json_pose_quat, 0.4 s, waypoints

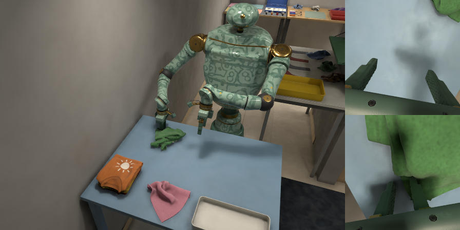R 383 -336 19, 0 0 -100, 100 9 -1, 27. L 461 -48 174, 21 -3 -98, -97 -10 -20, 90. Base. Camera 1490 289 1072, -72 -36 -60, -44 90 -2
{"right": {"position": [0.383, -0.336, 0.019], "rotation": [0.000, -0.676, -0.737, 0.004], "gripper": 0.027}, "left": {"position": [0.461, -0.048, 0.174], "rotation": [0.060, -0.738, 0.667, -0.086], "gripper": 0.090}, "base": [0.000, 0.000, 0.000]}

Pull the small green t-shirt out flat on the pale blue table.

{"right": {"position": [0.387, -0.336, 0.017], "rotation": [-0.001, -0.676, -0.737, 0.002]}}
